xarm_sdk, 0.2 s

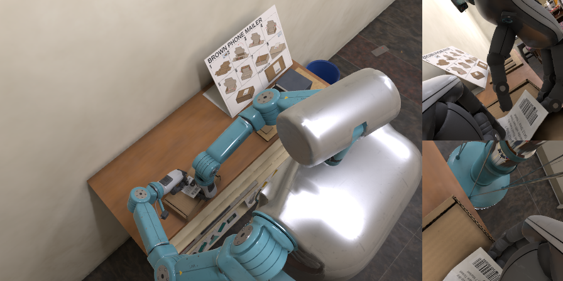R 365 141 85, 62 23 -75, -77 1 -64, 24, tips 15 29 124, 21 70 124, 4 66 125. L 412 150 71, -14 -36 -92, -13 93 -35, 0, tips 21 -44 80, 17 -47 124, 7 -43 74. Base. Camera 1 367 1223, 35 -32 -88, -75 -66 -6
right.set_servo_cartesian([365.5, 140.6, 85.4, -139.4, 10.8, -82.0])
right.set_gripper_position(215)
right.move_thumb(15.0, 28.9, 124.0)
right.move_index(20.9, 70.5, 124.2)
right.move_middle(3.9, 65.8, 125.0)
left.set_servo_cartesian([412.0, 150.2, 71.3, -159.4, -10.0, -175.9])
left.set_gripper_position(0)
left.move_thumb(21.2, -44.5, 80.3)
left.move_index(17.3, -47.5, 124.4)
left.move_middle(6.6, -43.5, 74.1)
base.move(0.0, 0.0, 0.0)

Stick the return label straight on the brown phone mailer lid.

right.set_servo_cartesian([362.6, 141.9, 86.0, -139.7, 10.9, -81.9])
right.set_gripper_position(204)
right.move_index(20.9, 65.5, 125.2)
right.move_middle(3.8, 67.0, 124.7)
left.set_servo_cartesian([412.0, 150.8, 66.4, -159.8, -10.0, -175.8])
left.move_thumb(21.5, -44.9, 81.0)
left.move_index(17.0, -47.8, 124.8)
left.move_middle(6.6, -43.5, 74.0)
base.move(-0.1, 0.1, 0.0)
